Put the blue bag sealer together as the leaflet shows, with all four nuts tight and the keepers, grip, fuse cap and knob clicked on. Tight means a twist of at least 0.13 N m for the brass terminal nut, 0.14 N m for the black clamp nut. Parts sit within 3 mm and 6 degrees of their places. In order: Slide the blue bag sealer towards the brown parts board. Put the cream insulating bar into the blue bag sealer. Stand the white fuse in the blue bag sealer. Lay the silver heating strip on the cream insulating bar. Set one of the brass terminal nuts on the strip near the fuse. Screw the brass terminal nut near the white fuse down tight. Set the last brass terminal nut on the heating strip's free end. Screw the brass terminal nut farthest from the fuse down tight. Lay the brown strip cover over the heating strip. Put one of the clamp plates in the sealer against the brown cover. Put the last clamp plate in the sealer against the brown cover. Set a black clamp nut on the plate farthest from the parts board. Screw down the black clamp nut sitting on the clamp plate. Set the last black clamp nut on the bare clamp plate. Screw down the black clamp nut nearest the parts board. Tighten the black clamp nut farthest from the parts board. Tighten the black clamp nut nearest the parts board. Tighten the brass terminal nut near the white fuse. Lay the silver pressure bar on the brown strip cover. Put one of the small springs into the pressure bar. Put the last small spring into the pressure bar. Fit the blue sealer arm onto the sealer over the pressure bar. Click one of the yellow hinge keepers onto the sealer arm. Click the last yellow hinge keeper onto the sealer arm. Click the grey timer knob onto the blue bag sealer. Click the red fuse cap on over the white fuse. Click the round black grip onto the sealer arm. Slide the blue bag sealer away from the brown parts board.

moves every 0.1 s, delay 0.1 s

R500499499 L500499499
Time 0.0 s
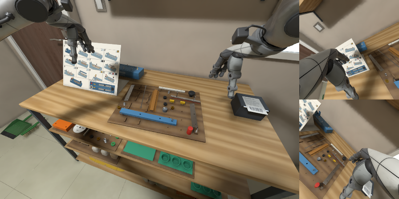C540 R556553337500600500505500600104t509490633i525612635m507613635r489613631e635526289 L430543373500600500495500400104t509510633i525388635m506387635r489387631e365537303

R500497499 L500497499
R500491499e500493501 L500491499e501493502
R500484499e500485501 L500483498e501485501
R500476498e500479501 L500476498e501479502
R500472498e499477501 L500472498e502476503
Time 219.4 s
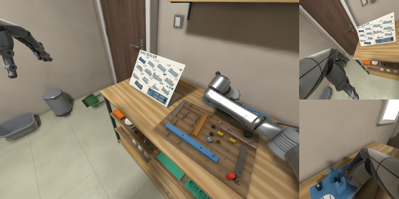C541 R620622402517585550596497472004t516536634i517564635m507549568r489547560e617593302 L404540342500600500495500400104t509510633i525388635m506387635r489387631e351516247

Rt500508498
Rt500504499i501495498
R499499500499499500500t500499500i500500499
R499498499499498500500
R500498499500497500500t500498500i499500500
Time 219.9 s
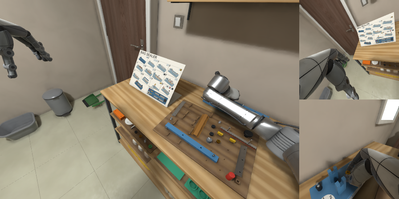C540 R620622403517585550596496473005t516536634i517566636m507549568r489547560e616593303 L403540342500600500495500400104t509510633i525388635m506387635r489387631e351516247

R501499499500489500500
R502499498500477500500t500498500i500500499
R505499498500465500500t500499500e538490464
R506499498500457501500e543483457
R505499499500453501500i500499500e540479456
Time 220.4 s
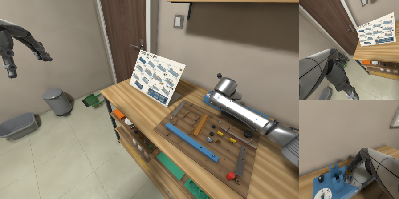C540 R620622403502585552600496503009t516534634i517568635m507549568r489547560e626591294 L403540342500600500495500400104t509510633i525388635m506387635r489387631e351516247

R505499500500451501500e533475462
R504499501500451501500i499500500m500500501r500499501e526470471
R504499501501451502500i500501500m500498504r500498505e519463484
R505497501501456502500t500499500i500501500m500497505r500499505e511461497
R506496501502464501500r500498505
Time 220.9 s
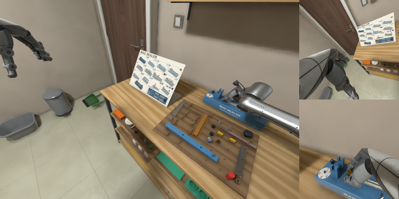C540 R619623403462586534563498577008t516534634i516569635m507548569r489546562e641576279 L403540342500600500495500400104t509510633i525388635m506387635r489387631e351516248

R505496502501470500500m500500506r500498505
R503496503501470500500t500499501r500499504
R501497503500468500500r500500503
R498497502500469501500m500500502r500500502
R497498501500480501500m500500502
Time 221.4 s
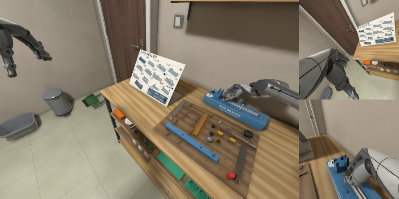C540 R621622404449586508509496600010t515532634i517570635m507546576r489544570e639568288 L403539342500600500495500400104t509510633i525388635m506387635r489387631e351517248

R498498499m500500502
Rm500501502
hold
Rm500501502
Rt500502500
